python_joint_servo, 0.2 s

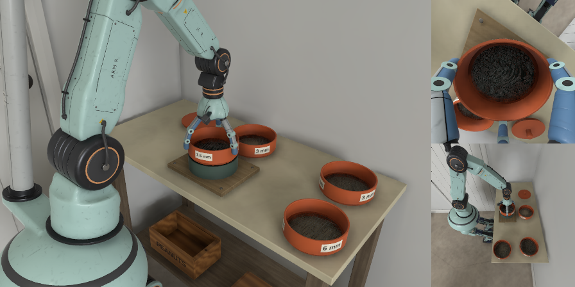R joints -2 7 120 -1 42 -87, 370 13 99, -1 -1 -100, 0 100 -1, 142, tips 0 -82 145, 71 41 145, -71 41 145. Torso joints 156. Base. Camera -350 -652 655, 64 58 -50, 67 -74 0
arm.servo_j([-0.040, 0.124, 2.101, -0.025, 0.730, -1.516])
arm.gripper.move(0.142)
arm.move_thumb(0.000, -0.082, 0.145)
arm.move_index(0.071, 0.041, 0.145)
arm.move_middle(-0.071, 0.041, 0.145)
torso.move(0.156)
base.move(0.000, 0.000, 0.000)

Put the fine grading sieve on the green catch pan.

arm.servo_j([-0.039, 0.140, 2.109, -0.026, 0.704, -1.515])
arm.gripper.move(0.133)
arm.move_thumb(0.000, -0.059, 0.150)
arm.move_index(0.037, 0.022, 0.151)
arm.move_middle(-0.037, 0.020, 0.151)
